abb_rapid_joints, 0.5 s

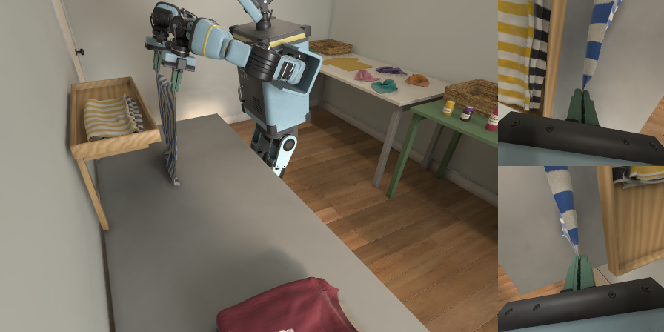R joints 122 27 -92 93 97 -91 -26, 496 -111 1234, 28 0 -96, 96 1 28, 2. L joints 120 41 -88 98 95 -95 -33, 493 204 1239, 29 0 -96, -96 0 -29, 2. Torso joints 514. Base. Camera 715 1285 1611, -36 -75 -56, -90 44 0
T_ROB_R: MoveAbsJ [122.0,27.3,-91.7,92.6,96.7,-91.4,-25.5], vmax, fine, tool0;
T_ROB_R: g_MoveTo 2.4;
T_ROB_L: MoveAbsJ [119.9,40.6,-87.9,97.9,94.5,-94.8,-32.7], vmax, fine, tool0;
T_ROB_L: g_MoveTo 2.3;
Set_torso [514.1];
Set_base [0.0,0.0,0.0];

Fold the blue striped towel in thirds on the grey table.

T_ROB_R: MoveAbsJ [119.4,30.3,-92.5,102.6,98.7,-90.8,-18.7], vmax, fine, tool0;
T_ROB_R: g_MoveTo 0.8;
T_ROB_L: MoveAbsJ [117.8,44.4,-89.9,107.5,97.4,-94.1,-27.0], vmax, fine, tool0;
T_ROB_L: g_MoveTo 1.0;
